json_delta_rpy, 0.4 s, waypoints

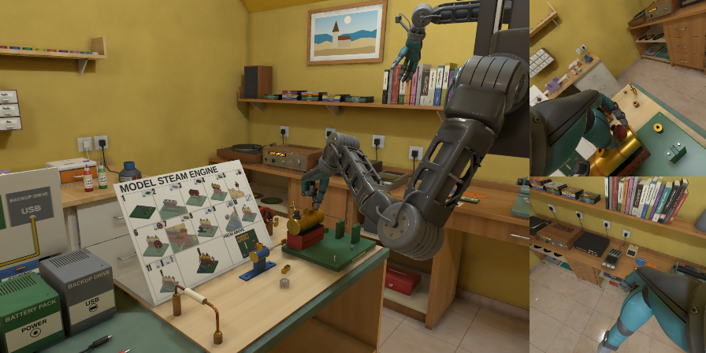R 492 -417 559, 36 33 -87, 4 -94 -34, 96, tips 15 -12 123, 21 106 124, 4 106 125, -13 107 122. L 486 156 144, -1 0 -100, -99 17 1, 3, tips 1 -34 125, 30 -59 125, 7 -44 70, -11 -42 62. Base. Camera -122 1103 503, 64 -73 -24, -75 -66 1

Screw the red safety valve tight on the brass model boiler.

{"right": {"position": {"x": 0.0, "y": 0.0, "z": 0.1}}, "left": {"position": {"x": 0.0, "y": -0.3, "z": 0.0}, "grip": 0.17, "thumb": {"thumb_x": 16.7, "thumb_y": 8.8, "thumb_z": 0.1}, "index": {"index_x": -15.8, "index_y": -8.7, "index_z": 0.1}, "middle": {"middle_x": 0.0, "middle_y": 0.0, "middle_z": 0.1}, "ring": {"ring_x": 0.0, "ring_y": 0.0, "ring_z": -0.4}}, "base": {"forward": -0.1, "left": 0.0, "turn_left": 0.0}}
